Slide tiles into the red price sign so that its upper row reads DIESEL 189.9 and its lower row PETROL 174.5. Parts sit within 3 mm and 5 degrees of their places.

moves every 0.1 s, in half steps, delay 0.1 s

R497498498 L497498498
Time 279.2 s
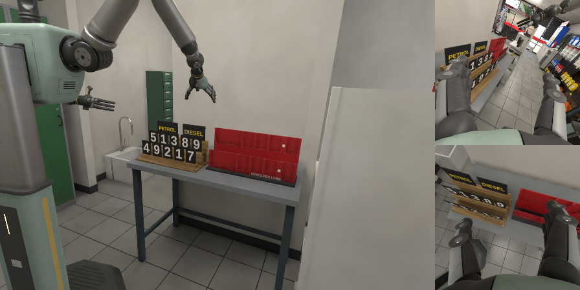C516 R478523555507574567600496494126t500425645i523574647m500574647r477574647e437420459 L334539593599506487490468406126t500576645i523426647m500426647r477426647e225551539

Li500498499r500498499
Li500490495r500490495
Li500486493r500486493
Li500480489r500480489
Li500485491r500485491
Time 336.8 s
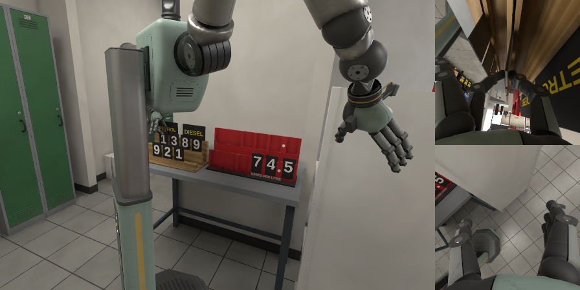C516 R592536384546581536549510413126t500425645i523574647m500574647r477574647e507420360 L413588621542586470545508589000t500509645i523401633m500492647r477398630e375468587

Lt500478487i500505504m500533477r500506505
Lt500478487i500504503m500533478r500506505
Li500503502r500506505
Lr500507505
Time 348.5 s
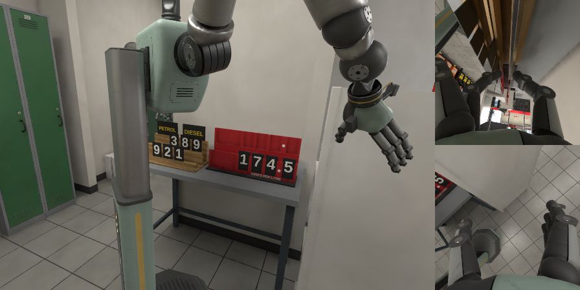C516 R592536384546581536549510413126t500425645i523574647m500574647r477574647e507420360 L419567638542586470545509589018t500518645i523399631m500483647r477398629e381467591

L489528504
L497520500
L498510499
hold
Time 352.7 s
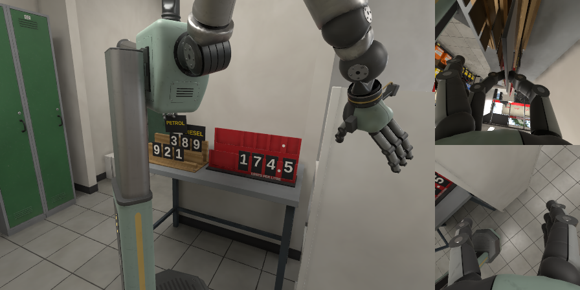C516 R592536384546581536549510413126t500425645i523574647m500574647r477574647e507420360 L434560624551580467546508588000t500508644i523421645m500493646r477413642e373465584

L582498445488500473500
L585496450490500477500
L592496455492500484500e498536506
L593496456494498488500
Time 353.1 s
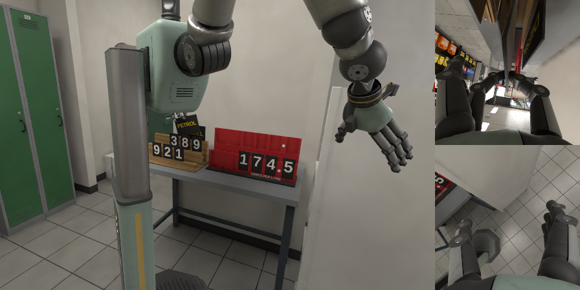C516 R592536384546581536549510413126t500425645i523574647m500574647r477574647e507420360 L453559612564566461548507588000t500508644i523421645m500493646r477413641e370470582

L593494456496498492500
L590492457
L590492457502500504500
L588492453504500508500
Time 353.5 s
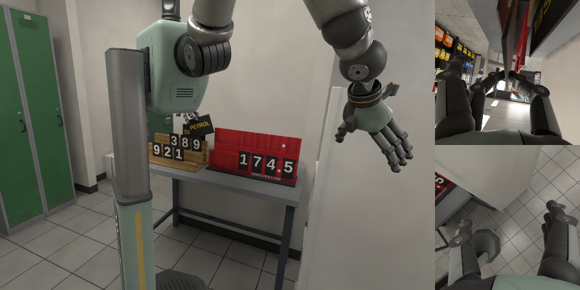C516 R592536384546581536549510413126t500425645i523574647m500574647r477574647e507420360 L474558603568561459547507588000t500508644i523421645m500493646r477413641e372476585

L588494447506500512500
L580498438506500512500
L568504426504500511500
L556512422504500508500
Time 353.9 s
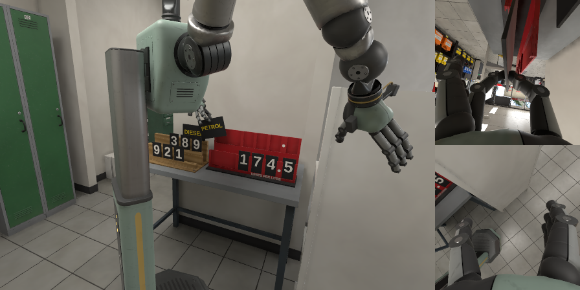C516 R592536384546581536549510413126t500425645i523574647m500574647r477574647e507420360 L493557591562568461547508588000t500508644i523421645m500493646r477413641e381479593

L547518425
L537522440
L531528461
L525528481
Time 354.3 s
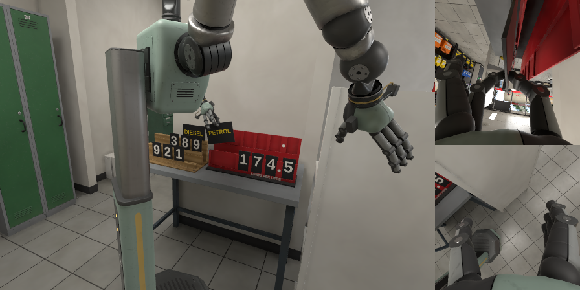C516 R592536384546581536549510413126t500425645i523574647m500574647r477574647e506420360 L504562575560571462546508588000t500508644i523421645m500493646r477413641e390483598

L517524498
L508514506
L500504503
hold
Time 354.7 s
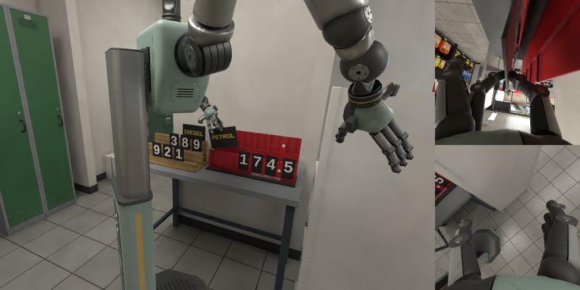C516 R592536384546581536549510413126t500425645i523574647m500574647r477574647e506420360 L509567574560570462546508588000t500508644i523421645m500493646r477413641e396485601

hold
hold
hold
hold
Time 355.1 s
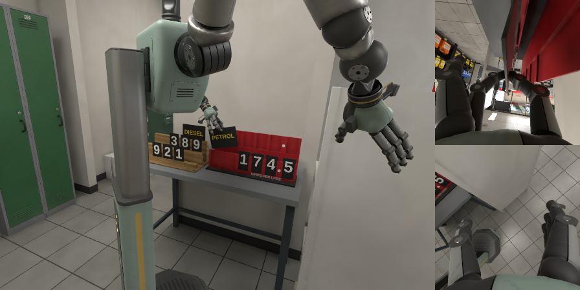C516 R592536384546581536549510413126t500425645i523574647m500574647r477574647e506420360 L509567574560570462546508588000t500508644i523421645m500493646r477413641e396485601

L499498502
hold
hold
hold
L502510507498500499500
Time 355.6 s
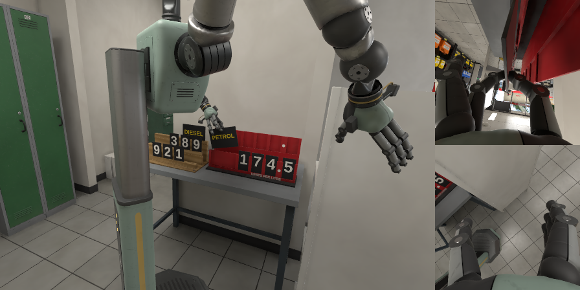C516 R592536384546581536549510413126t500425645i523574647m500574647r477574647e506420360 L509567574560570462546508588000t500508644i523421645m500493646r477413641e396485601

L506522515497502498500
L504526518
L498522519
L482512516
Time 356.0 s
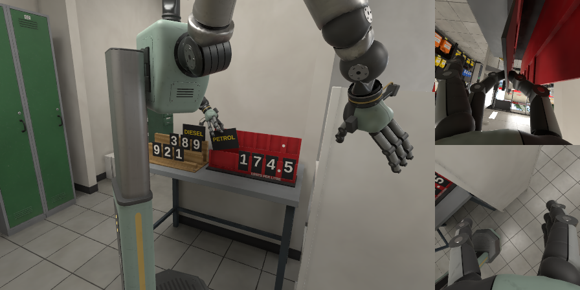C516 R592536384546581536549510413126t500425645i523574647m500574647r477574647e506420360 L510571577560569460547509588000t500508644i523421645m500493646r477413641e398487602

L474504513502500504500
L494506501506500518500
L520512488512500527500
L531518486513500528500e574512525
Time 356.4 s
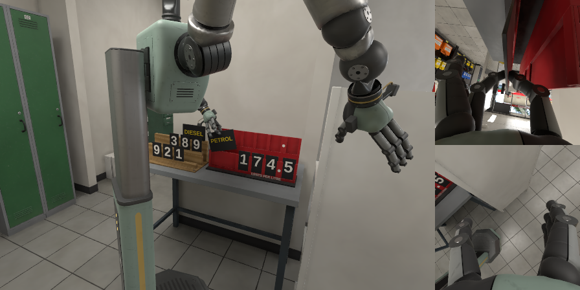C516 R591536384546581536549510413126t500425645i523574647m500574647r477574647e506420360 L507574579556573462547510588000t500508644i523421645m500493646r477413641e399487602

L528526487511502524500
L519548489
L507570491502500504500
L499574494
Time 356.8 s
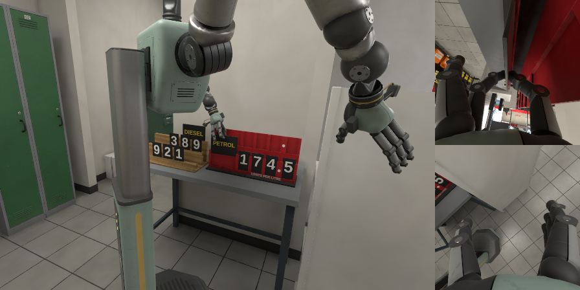C516 R592537384546581536549510413126t500425645i523574647m500574647r477574647e507420360 L514581577543584467546511588000t500508644i523421645m500493646r477413641e413490606

L497568498
L498550499
L500530500
L498514499
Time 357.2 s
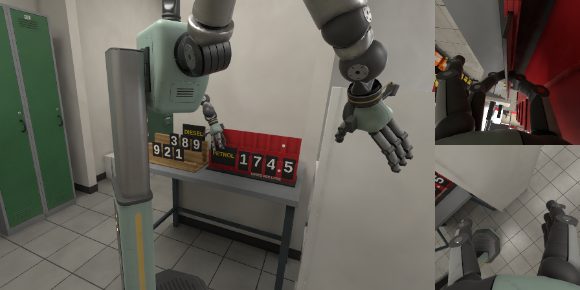C516 R592536384546581536549510413126t500425645i523574647m500574647r477574647e506420360 L514596576543584467546512588000t500508644i523421645m500493646r477413641e418496606

L498502499
hold
hold
Lt500484492i500501500m500527484r500499499
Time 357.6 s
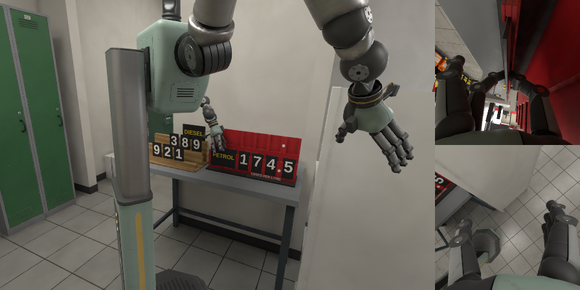C516 R592536384546581536549510413126t500425645i523574647m500574647r477574647e506420360 L514598576543584467545511588000t500508644i523421645m500493646r477413641e419497606

Lt500494498m500510496
Lt500501500i500499500m500500501r500499500
Li500499500m500499500
Lt500501499
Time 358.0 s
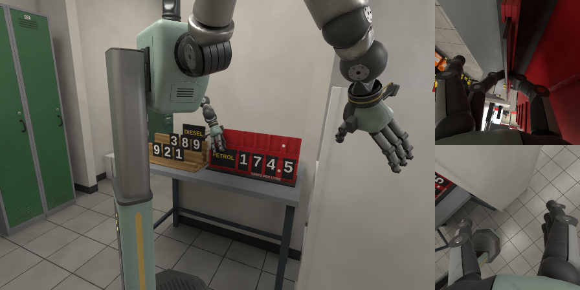C516 R592536384546581536549510413126t500425645i523574647m500574647r477574647e506420360 L514598576543584467545511588000t500510645i523421645m500492648r477415642e419497606

Lm500500499
Lt500503499m500498499r500501501
Lt500507500i500493496m500493499r500495497
Lt500509500i500487492m500491499r500490493
Lt500506501i500483489m500494500r500493495
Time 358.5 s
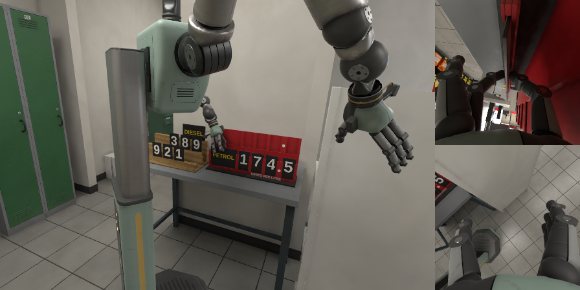C516 R592536384546581536549510413126t500425645i523574647m500574647r477574647e506420360 L514598576543584467545511588006t500513644i523420644m500489646r477412641e419497606

Li500487491r500495496
Li500489492r500495496
L497496500i500493494r500493494
L497486500i500495496r500493494
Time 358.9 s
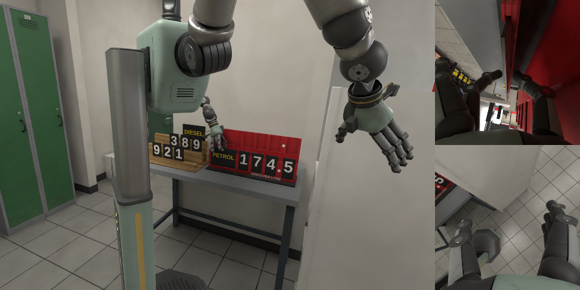C516 R592536384546581536549510413126t500425645i523574647m500574647r477574647e506420360 L514598576543584467545511588018t500518645i523403633m500483646r477404635e419497606

L497474500
L490462503
L481454505
L460450509500500497500r500498498
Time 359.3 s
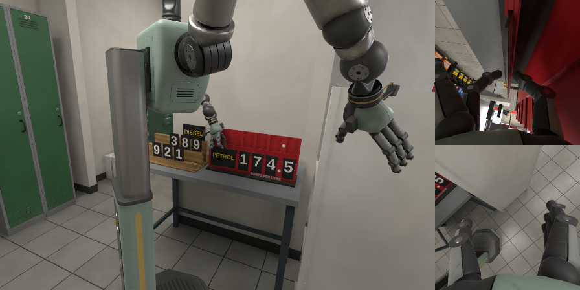C516 R592536384546581536549510413126t500425645i523574647m500574647r477574647e506420360 L513593576543584467545511588018t500519645i523398629m500483646r477399631e416495606

L437454512498500493500
L421460516494500485500
L407464524492500478500
L406470533496500486500
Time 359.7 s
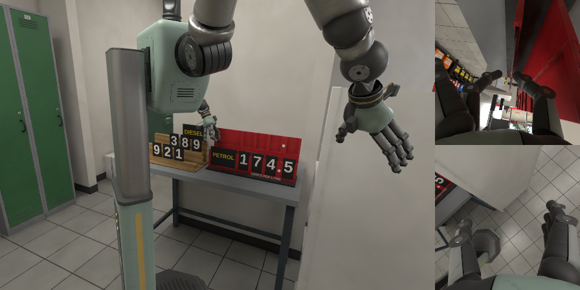C516 R592536384546581536549510414126t500425645i523574647m500574647r477574647e506420360 L501583579547581466546510588018t500519645i523398629m500483646r477399631e400488602

L411476542501500498500r500497497
L422486548505500509500
L429496551509498515500e467488477
L442512541
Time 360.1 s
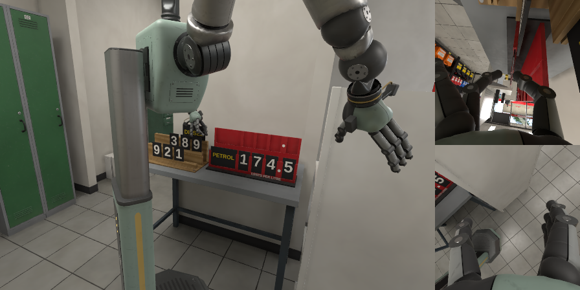C516 R591536384546581536549510413126t500425645i523574647m500574647r477574647e507420360 L482578588550580467546508588018t500519645i523398629m500483646r477399631e384480594

L458524531502500504500
L472530519
L484530510
L493528502
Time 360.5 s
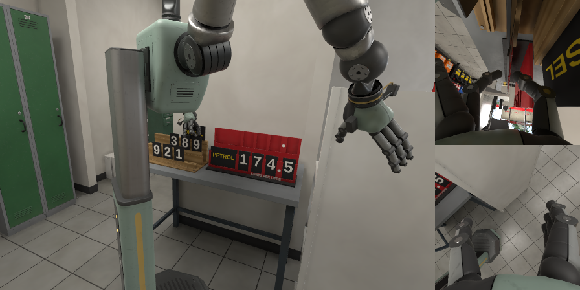C516 R592536384546581536549510413126t500425645i523574647m500574647r477574647e507420360 L472582596546583469545508589018t500519645i523398629m500483646r477399631e381479592

L498520499
L497510498
hold
hold
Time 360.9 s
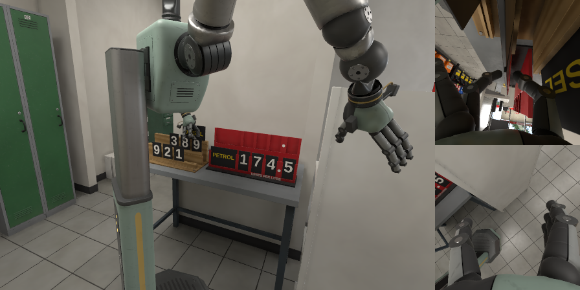C516 R592536384546581536549510413126t500425645i523574647m500574647r477574647e507420360 L471587596546583469545508589018t500519645i523398629m500483646r477399631e383480594

hold
Lt500499500m500501500r500498498
L500500500t500495500m500504500
hold
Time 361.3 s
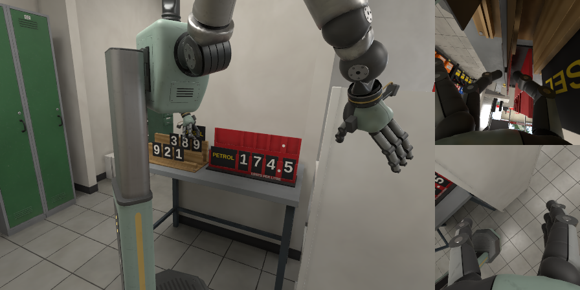C516 R592536384546581536549510413126t500425645i523574647m500574647r477574647e507420360 L471587596546583469545508589017t500518645i523398629m500483646r477400631e383480594

Lt500495500m500504500
Lt500495500m500505500
Lt500495500
Lt500495500m500505500
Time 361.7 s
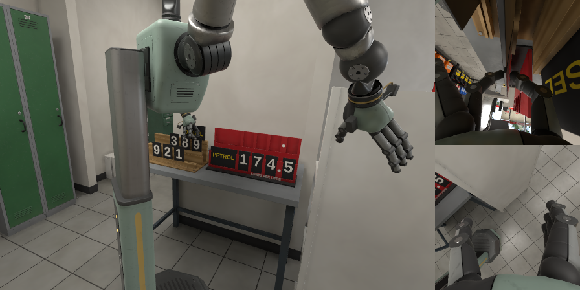C516 R592536384546581536549510413126t500425645i523574647m500574647r477574647e507420360 L471587596546583469545508589006t500513645i523398629m500488646r477400631e383480594

Lt500495500m500505500
Lt500495500m500505500
Lt500493496i500502502m500512494r500499499
Lt500485491i500506505m500525485r500502501
Lt500478487m500534477r500505504
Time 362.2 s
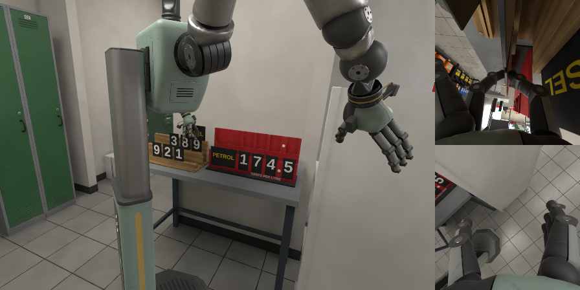C516 R592536384546581536549510413126t500425645i523574647m500574647r477574647e507420360 L471587596546583469545508589000t500509645i523398629m500491647r477400632e383480594

Li500506505m500532478r500506504
Li500506505m500532479r500504503
Li500506505r500503502
Li500507505
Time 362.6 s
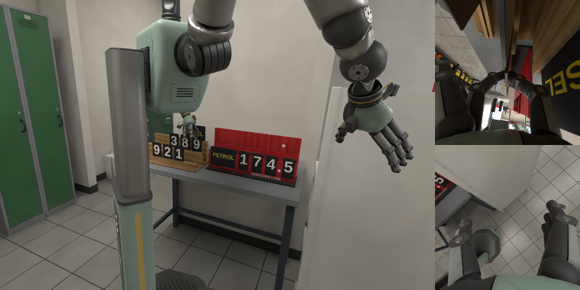C516 R592536384546581536549510413126t500425645i523574647m500574647r477574647e507420360 L471587596546583469545508589000t500508644i523404635m500493646r477410639e383480594

hold
hold
hold
Li500502501r500498499
L497494498
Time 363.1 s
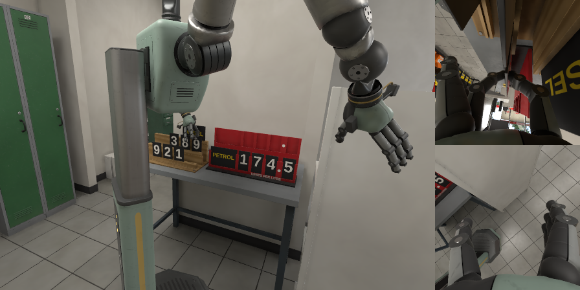C516 R592536384546581536549510413126t500425645i523574647m500574647r477574647e507420360 L471587596546583469545508589000t500508644i523411640m500493646r477413642e383480594

L498482499
L504470498i500503502
L517456491
L535446484
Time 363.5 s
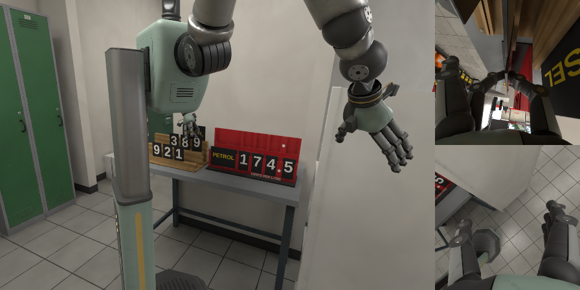C516 R592536384546581536549510413126t500425645i523574647m500574647r477574647e507420360 L472583596546583469545508589000t500508644i523414642m500493646r477412641e382479593

L559444477498500496500
L578446469496500492500i500499499
L587452467496500486500
L593462466494500482500
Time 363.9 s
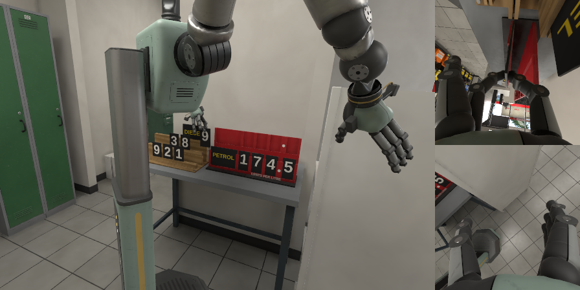C516 R592536384546581536549510413126t500425645i523574647m500574647r477574647e507420360 L486571590550581468545508589000t500508644i523415643m500493646r477412640e384480594

L597468464490500480500i500502501
L595472463490500480500
L595472463492500481500
L598474463494500482500i500503501
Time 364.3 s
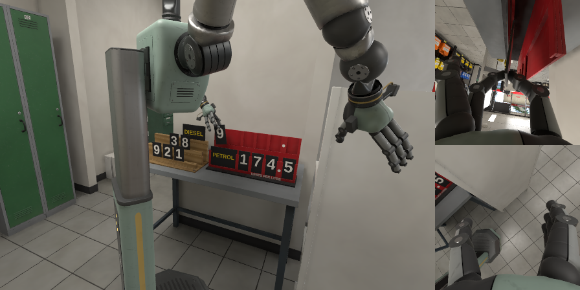C516 R592536384546581536549510413126t500425645i523574647m500574647r477574647e507420360 L508564582560570463546507588000t500508644i523416643m500493646r477412640e393483599

L597474464496500486500
L598472463496500489500
L598470463497498490500i500503501e579516522
L595470463496498492500
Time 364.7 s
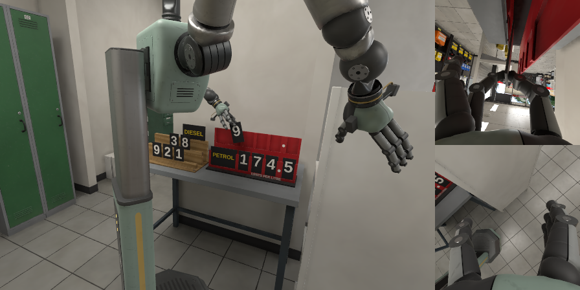C516 R592536384546581536549510413126t500425645i523574647m500574647r477574647e507420360 L530558574567563460547506588000t500508644i523419644m500493646r477412640e407489605

L595466463496500492500
L595466463498500493500
L595462463
L593462463
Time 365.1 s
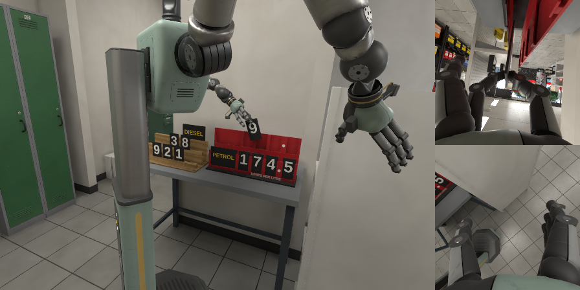C516 R592536384546581536549510413126t500425645i523574647m500574647r477574647e506420360 L552551566570559459547506588000t500508644i523421645m500493646r477412640e426492608

L594462465502500504500e606488495
L595462463504500508500
L597460464504500508500
L596462466504498508500
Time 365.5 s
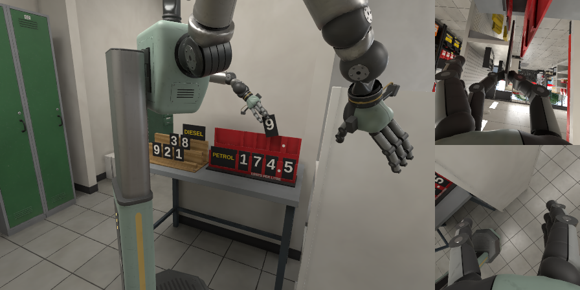C516 R592536384546581536549510413126t500425645i523574647m500574647r477574647e506420360 L573543558567562459547507588000t500508644i523421645m500493646r477412640e449490607

L592468471
L589474478502500501500
L574486490
L557496502
